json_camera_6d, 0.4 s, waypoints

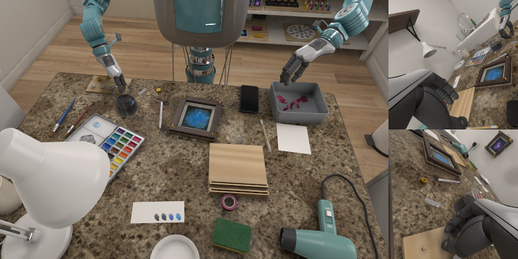R -302 -175 945, 0 60 80, 51 69 -52, 12, tips 15 33 125, 24 59 125, 7 61 125. L 300 -159 729, -28 71 64, 78 -21 58, 36, tips 14 -21 124, 21 -72 126, 4 -72 125. Base. Camera 672, 0 -60 -80
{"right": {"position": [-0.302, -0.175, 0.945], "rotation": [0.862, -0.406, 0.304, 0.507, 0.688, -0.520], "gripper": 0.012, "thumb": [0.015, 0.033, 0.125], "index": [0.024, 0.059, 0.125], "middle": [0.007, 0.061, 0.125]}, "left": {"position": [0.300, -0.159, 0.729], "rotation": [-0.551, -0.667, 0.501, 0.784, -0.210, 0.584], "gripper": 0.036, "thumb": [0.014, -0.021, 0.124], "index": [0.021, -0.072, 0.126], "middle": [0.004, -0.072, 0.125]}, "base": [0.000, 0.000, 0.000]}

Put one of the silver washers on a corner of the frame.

{"right": {"position": [-0.298, -0.194, 0.919], "rotation": [0.862, -0.406, 0.304, 0.507, 0.688, -0.520], "gripper": 0.000, "thumb": [0.016, 0.040, 0.123], "index": [0.023, 0.056, 0.125], "middle": [0.006, 0.058, 0.124]}, "left": {"position": [0.300, -0.159, 0.729], "rotation": [-0.551, -0.667, 0.500, 0.784, -0.210, 0.584], "gripper": 0.036, "thumb": [0.015, -0.021, 0.124], "index": [0.021, -0.072, 0.126], "middle": [0.004, -0.072, 0.125]}, "base": [0.000, 0.000, 0.000]}
